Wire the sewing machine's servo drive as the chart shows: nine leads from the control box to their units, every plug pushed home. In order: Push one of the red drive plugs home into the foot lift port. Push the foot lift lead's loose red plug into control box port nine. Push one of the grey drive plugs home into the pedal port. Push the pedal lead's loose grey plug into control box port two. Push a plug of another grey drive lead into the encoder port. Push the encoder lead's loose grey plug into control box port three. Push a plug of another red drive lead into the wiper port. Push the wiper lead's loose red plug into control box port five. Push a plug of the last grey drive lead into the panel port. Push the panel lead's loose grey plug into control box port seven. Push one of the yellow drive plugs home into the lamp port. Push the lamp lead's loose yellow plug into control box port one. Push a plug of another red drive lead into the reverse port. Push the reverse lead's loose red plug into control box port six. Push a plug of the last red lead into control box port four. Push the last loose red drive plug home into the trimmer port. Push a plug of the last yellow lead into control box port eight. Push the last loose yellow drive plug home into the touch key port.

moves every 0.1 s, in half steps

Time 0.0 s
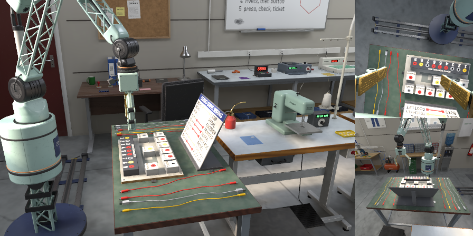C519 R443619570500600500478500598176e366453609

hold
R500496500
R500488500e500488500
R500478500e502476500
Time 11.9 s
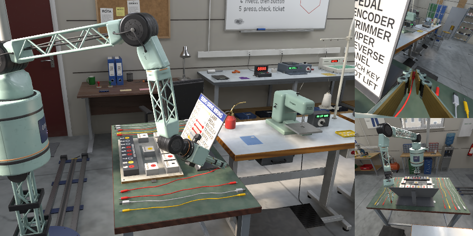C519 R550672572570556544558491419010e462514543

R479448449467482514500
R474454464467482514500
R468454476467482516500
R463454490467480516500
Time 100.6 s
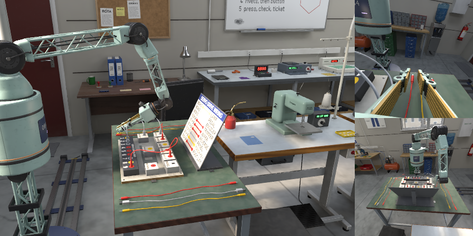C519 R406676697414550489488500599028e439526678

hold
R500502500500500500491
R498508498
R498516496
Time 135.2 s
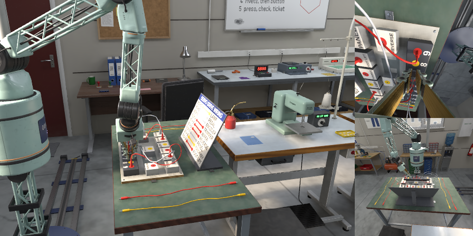C519 R437668589489587549402500478014e450477547

hold
hold
R502494498
R504486492
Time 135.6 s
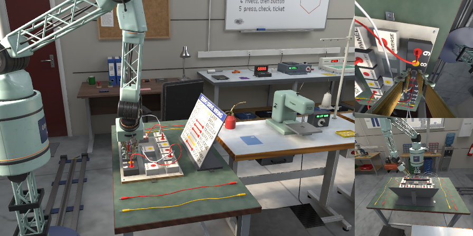C519 R438667588489587549402500478023e450476546

R505462480
R508436465500500500504
R507414453498498496500
R507406447494494492500
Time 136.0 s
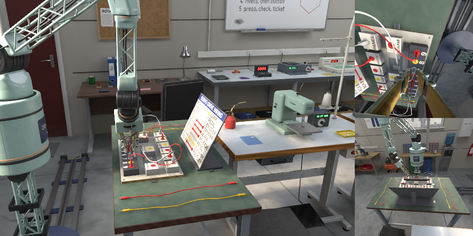C519 R439652580491588547403503477027e442463543

R509408457487488487500
R512416471481482483500
R518436497477476483500
R525456522475474486500
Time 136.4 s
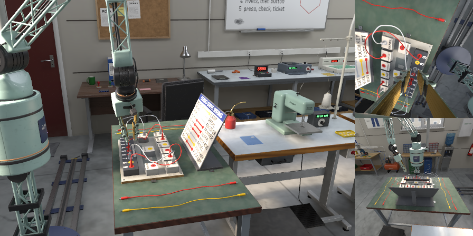C519 R442635576497594534408511463027e428441549

R533474548475472487500
R538486564475472487500
R545494575475472486500
R545498583477472485500
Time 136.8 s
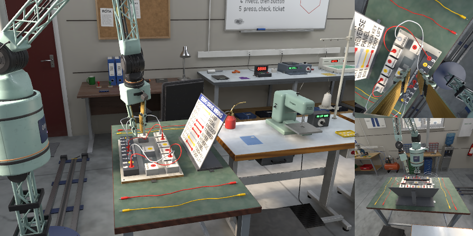C519 R451633590501599517419511443027e426434573

R548498589479472485500
R552496593481472483500
R554496597483472481500
R554494601485474481500
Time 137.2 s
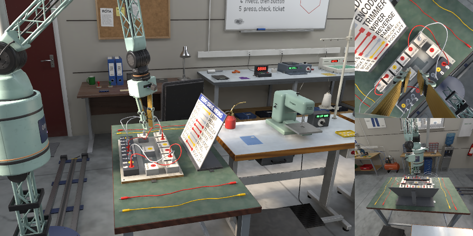C519 R461634610511599504434510426027e426434599

R556494601487474481500
R558494603487474479500
R559496605487474477500
R557496607489474477500
